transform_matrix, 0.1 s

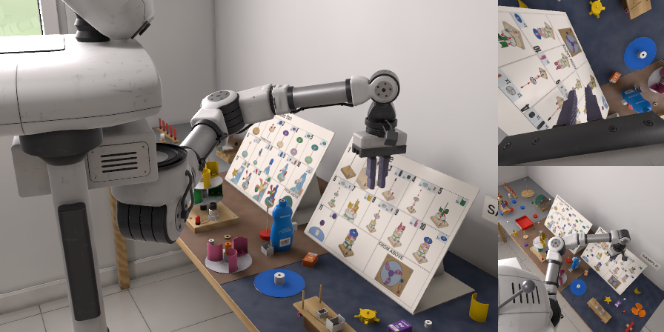R 769 113 234, 0 -1 -100, -100 8 0, 15. Base. Camera 129 -853 698, 30 89 -35, 95 -32 0
matrix: -0.075 -0.997 0.002 0.769 -0.997 0.075 -0.013 0.113 0.013 -0.003 -1.000 0.234; gripper: 0.015
base: 0.000 0.000 0.000

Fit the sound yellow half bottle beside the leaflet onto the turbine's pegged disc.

matrix: -0.022 -1.000 0.003 0.793 -1.000 0.022 -0.013 0.063 0.013 -0.003 -1.000 0.239
